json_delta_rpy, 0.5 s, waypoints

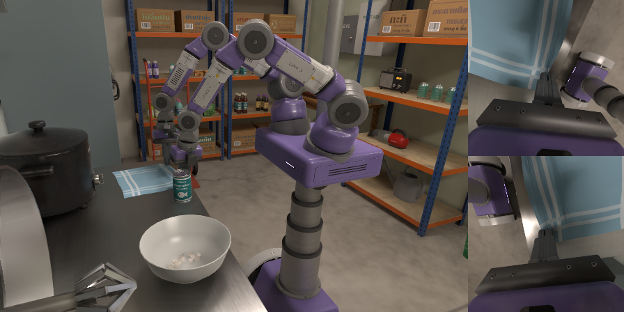R 490 -230 16, 4 20 -98, 100 6 5, 1. L 468 -63 16, 9 -18 -98, -98 -20 -6, 2. Camera 679 911 480, -35 -86 -36, -93 37 2

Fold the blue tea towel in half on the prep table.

{"right": {"position": {"x": 0.1, "y": -0.2, "z": 15.3}, "rotation": {"roll": 0.1, "pitch": 0.2, "yaw": 0.0}, "grip": 0.00}, "left": {"position": {"x": -0.6, "y": 0.4, "z": -3.4}, "rotation": {"roll": 0.1, "pitch": 0.3, "yaw": 0.0}, "grip": 0.00}}
